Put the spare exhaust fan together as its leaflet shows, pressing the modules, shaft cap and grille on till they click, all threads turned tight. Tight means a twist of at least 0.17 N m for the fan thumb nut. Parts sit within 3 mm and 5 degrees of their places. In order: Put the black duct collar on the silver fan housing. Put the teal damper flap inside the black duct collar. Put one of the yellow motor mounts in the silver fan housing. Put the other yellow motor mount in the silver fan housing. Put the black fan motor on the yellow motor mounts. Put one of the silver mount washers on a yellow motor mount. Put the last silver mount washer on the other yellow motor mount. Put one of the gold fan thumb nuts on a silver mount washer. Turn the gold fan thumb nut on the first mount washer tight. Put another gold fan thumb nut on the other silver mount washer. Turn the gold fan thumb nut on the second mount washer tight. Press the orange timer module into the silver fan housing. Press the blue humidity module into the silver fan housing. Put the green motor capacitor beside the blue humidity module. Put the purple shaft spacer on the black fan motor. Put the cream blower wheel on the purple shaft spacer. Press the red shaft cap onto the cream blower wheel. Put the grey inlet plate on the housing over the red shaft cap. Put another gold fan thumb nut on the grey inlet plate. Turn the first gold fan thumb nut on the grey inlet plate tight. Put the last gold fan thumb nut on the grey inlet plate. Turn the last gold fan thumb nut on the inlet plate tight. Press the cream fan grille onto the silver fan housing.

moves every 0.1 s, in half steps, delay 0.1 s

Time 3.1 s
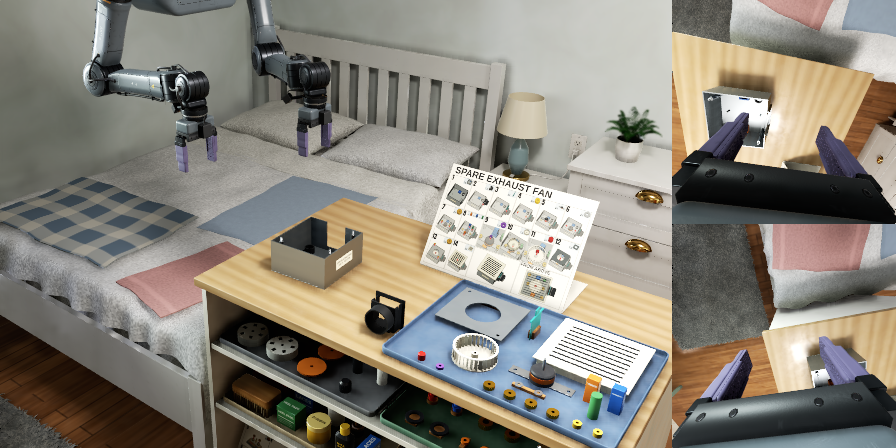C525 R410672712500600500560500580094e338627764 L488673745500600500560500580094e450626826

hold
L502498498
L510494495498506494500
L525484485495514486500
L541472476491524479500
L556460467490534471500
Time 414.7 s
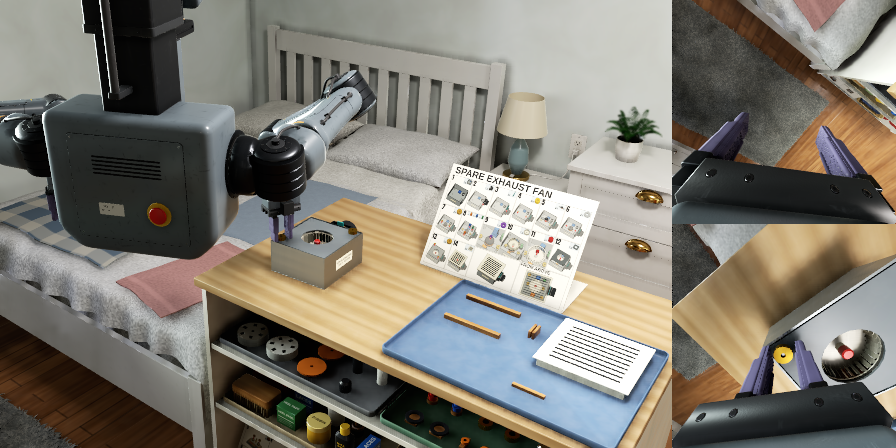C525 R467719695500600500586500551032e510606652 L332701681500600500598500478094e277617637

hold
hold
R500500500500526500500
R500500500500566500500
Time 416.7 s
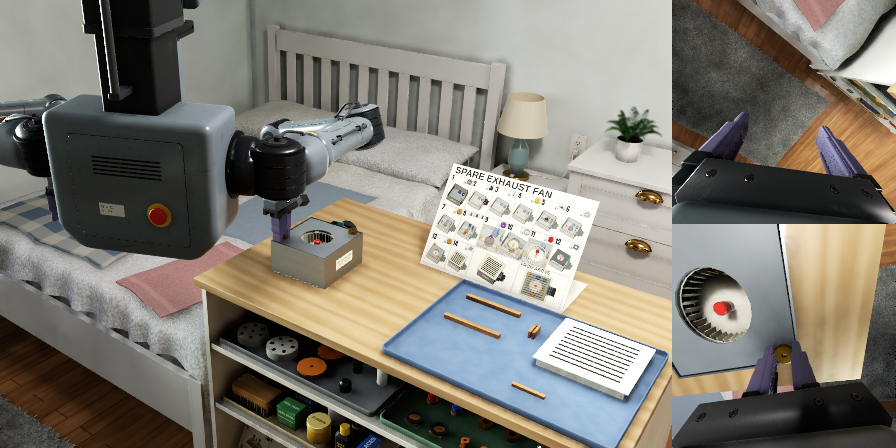C525 R467719695500600500438500422022e517623649 L332701681500600500598500478094e277618637

hold
hold
R500506500500502500510
hold
hold
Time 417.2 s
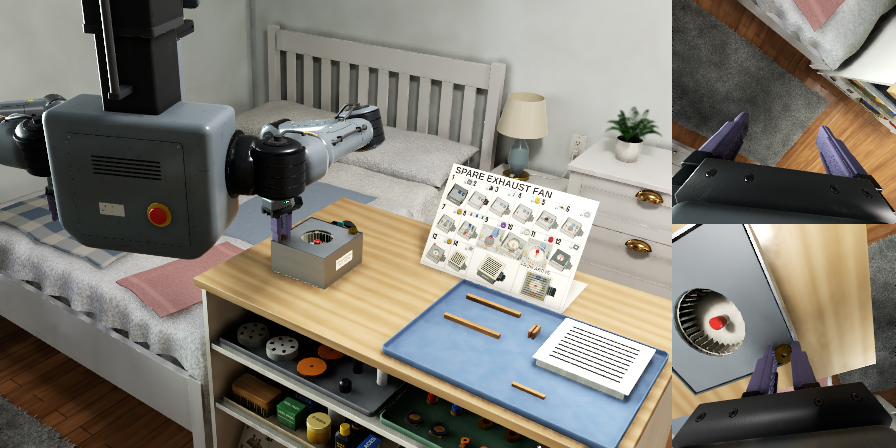C525 R467719695500600499427500431022e517624649 L332701681500600500598500478094e277618637

hold
hold
R500500500
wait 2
R500482500e500480502
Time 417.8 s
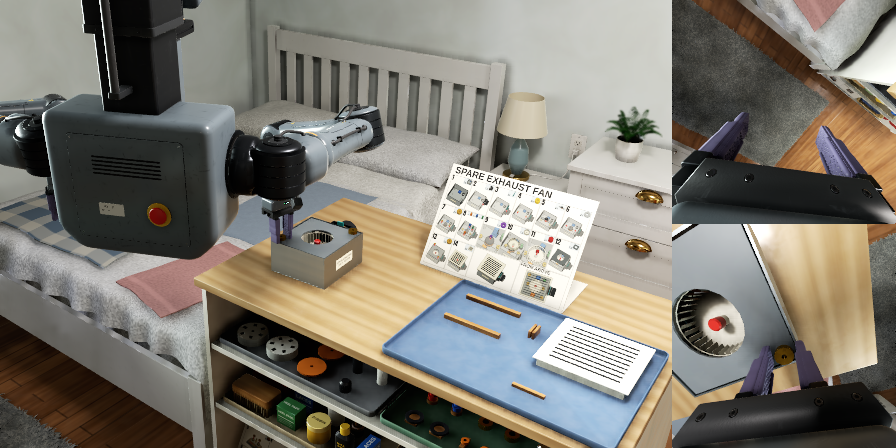C525 R467719695500600499427500432032e517624649 L332701681500600500598500478094e277618637

R500464500500498500510e502458502 L502500500500500500460
R500462498500490498500e498448502 L516500503500500498460
R502470494500482496500e494452502 L530502504502500496460
R502482494500474496500e494468502 L540502504504500496500
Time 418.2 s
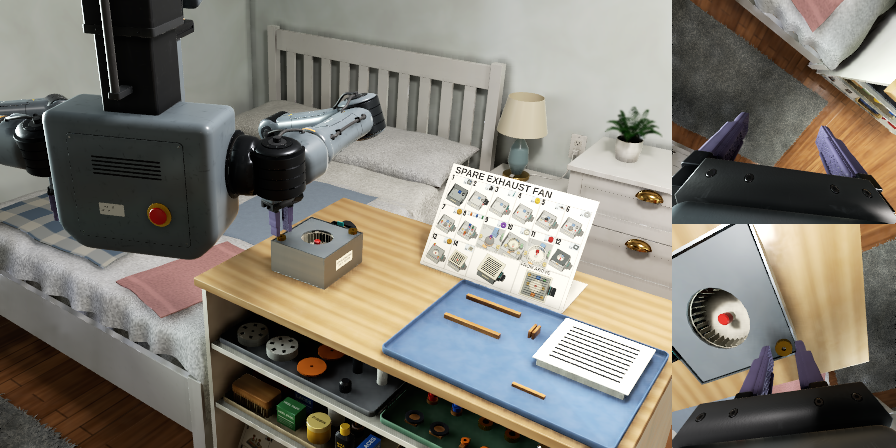C525 R467713694501600500431501428032e517617650 L335701682501600500598499478094e277618638

R502492492500468494500e494480502 L546502505504500496460
R502496492500468494500e494484502 L548502505502498494467
R502496492500468494500 L548502505502498494500
R502496494502468494500 L550502505504500494500
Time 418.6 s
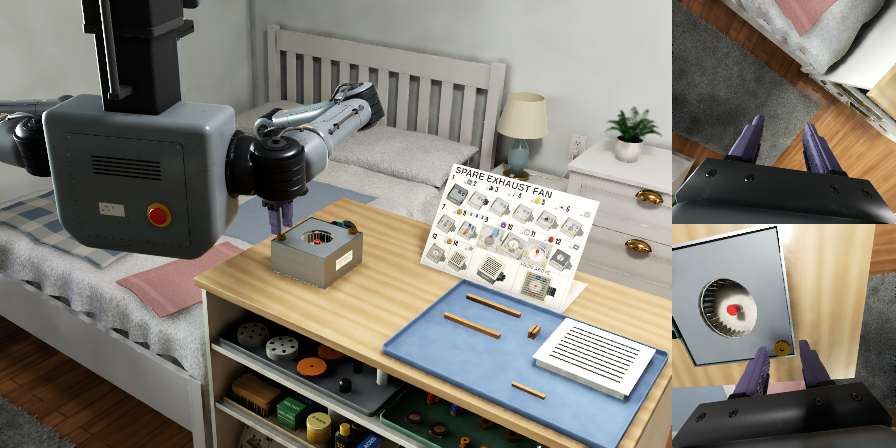C525 R468711692505600501449503414042e516611650 L344701683504600503598496479054e280617644

R502496494502468494500 L550502505504500494500
R502496492502468494500 L550500505502500494500
R502496492502468494500 L548500507502500494500
R502494492504468494500 L548502507504498494500
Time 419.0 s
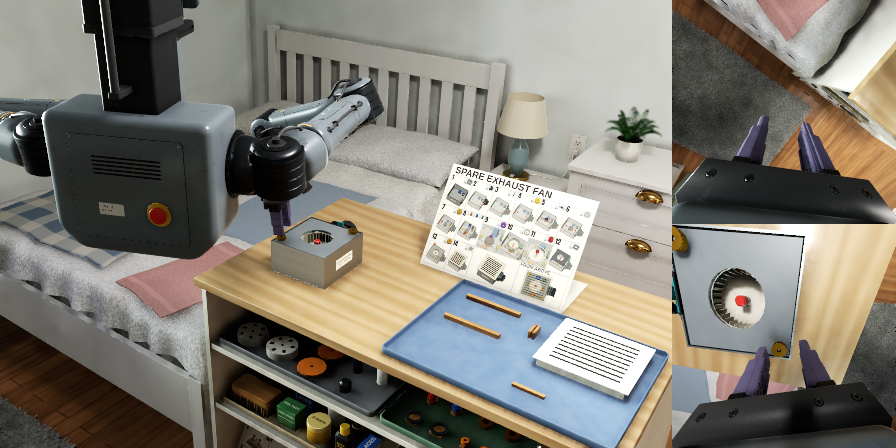C525 R468710691509599504472507404042e515609650 L355702684508600505598493479043e284616651

R502494492504468494500 L550502505504498494500
R502496494502468494500 L550502505504500494500
R502496494504468496500 L548502507504500494500
R500496494504468496500 L548502505502500494500
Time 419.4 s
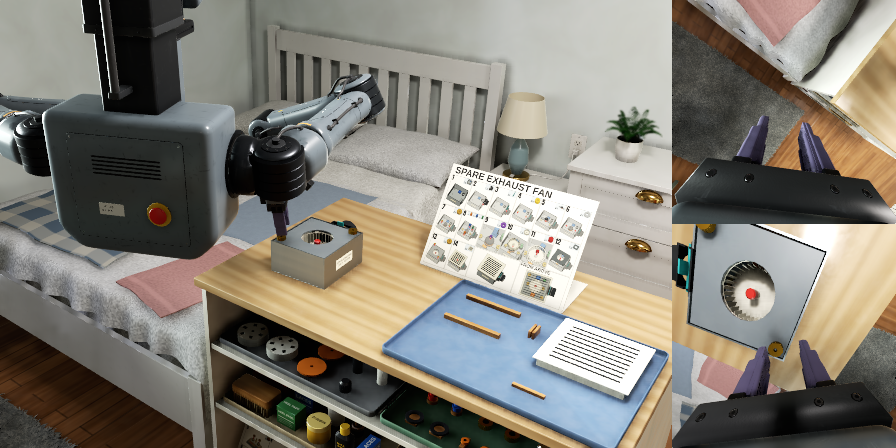C525 R469709689511599511500511401042e516606649 L367702685513599509597489479043e291616659

R502496494504468496500 L550500505502500494500
R500496494504468496500 L548500507504500496500
R500496494506468496500 L548502507504498494500
R500496494506468496500 L550502505502498494500
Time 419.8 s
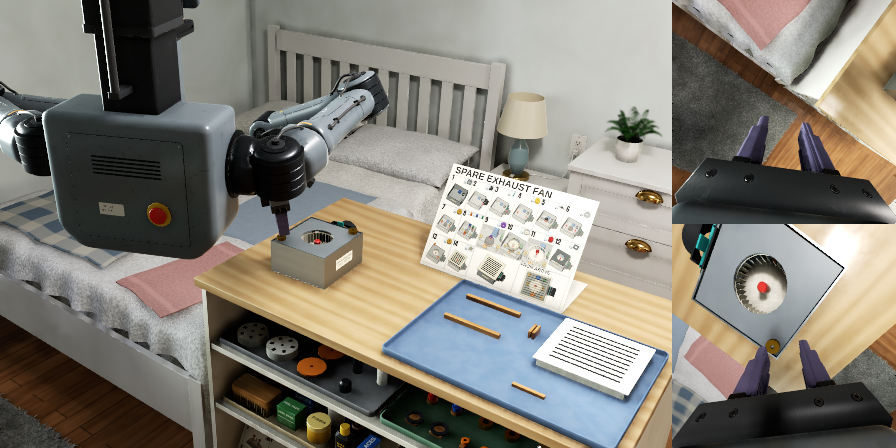C525 R469708688511598516522513403042e517604648 L377702686516598511597487479043e296616664

R500496492504468496500 L548502505504500494500
R502494494504470498500 L548500505504500494500e533496526
R500496494506470498500 L548500505504500494500
R500496494506468498500 L550500507504500494500
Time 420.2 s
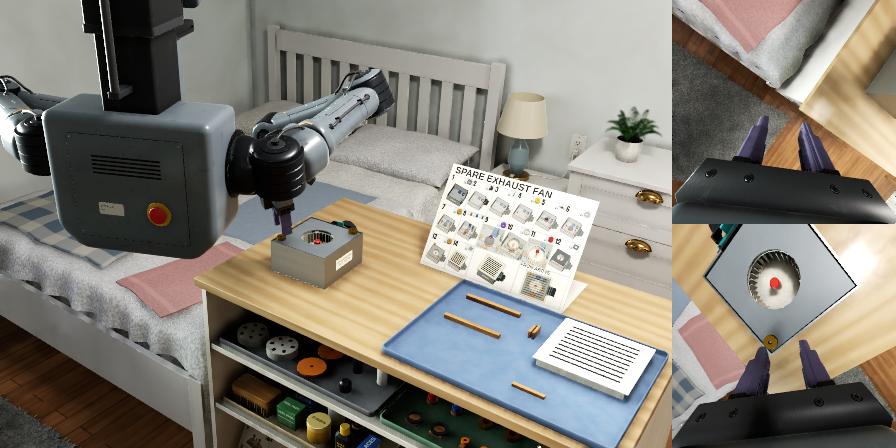C525 R469707687508597522545516412042e520603645 L388703687520597514596483480043e303616670

R498496492506468498500 L548502505502500496500
R500494494506468500500 L550502507502498496500
R500496494506468500500 L550502505504498494500
R500496494506468500500 L548502505504500494500
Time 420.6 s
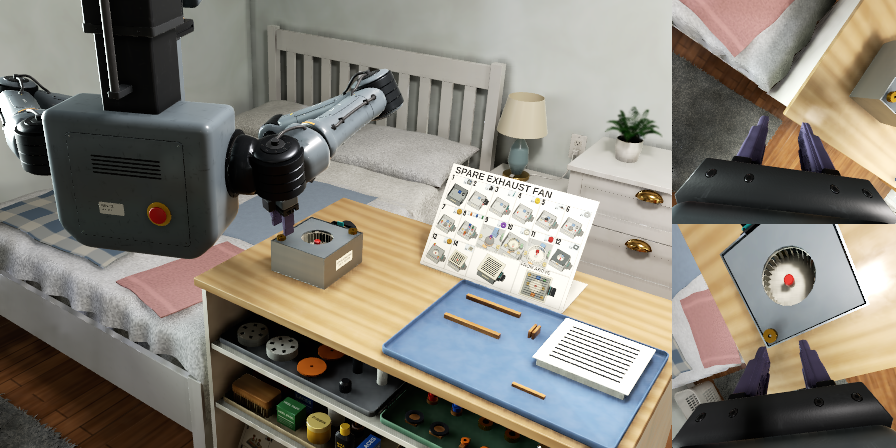C525 R469706685503596528565520427042e525602642 L399703688523596516596480480043e311617675

R496496492506468500500 L546500505504500494500
R498494492508468500500 L548500505504500494500
R500496492506468500500 L550500505504500494500e539500520
R498496492506468500500 L550502505502498494500e539500518
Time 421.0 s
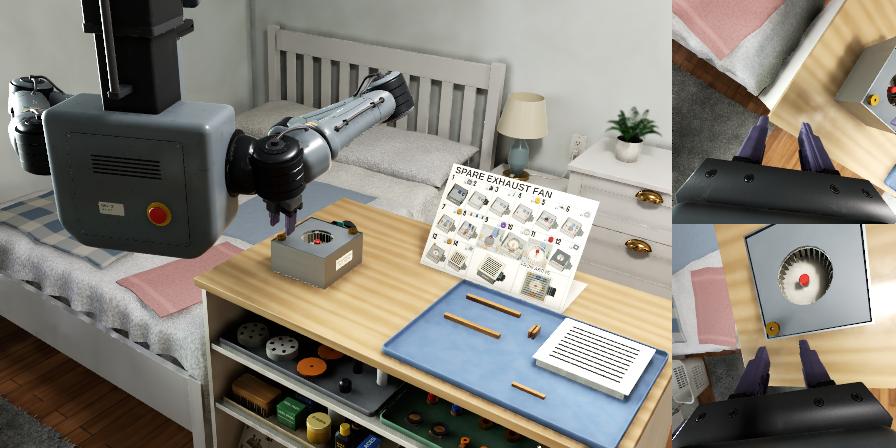C525 R469705684495594533581523446042e531602637 L409703689527594519595477479043e318618679

R496494494506468502500e523498475 L548500507502498494500
R496494492506468502500 L548500507504500496500
R498496492506470502500 L546502505504500496500
R500498494504476502500 L538502504502500496500
